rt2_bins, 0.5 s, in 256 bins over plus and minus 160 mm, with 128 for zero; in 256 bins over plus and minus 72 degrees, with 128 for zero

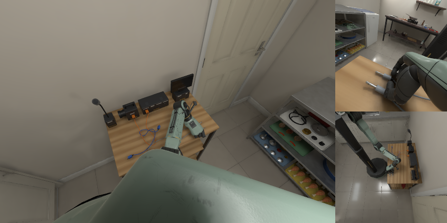R -9 -567 859, -23 -26 -94, -74 67 0, 11, tips 23 34 128, 23 78 130, 8 52 90, -13 49 79. Base. Head -71 53. Camera 54 -70 1694, 20 -57 -80, -95 -32 0

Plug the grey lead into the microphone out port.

0 121 120 126 128 128 128 243 128 133 126 128 123 127 128 128 126 127 128 126 128 128 128 128 128
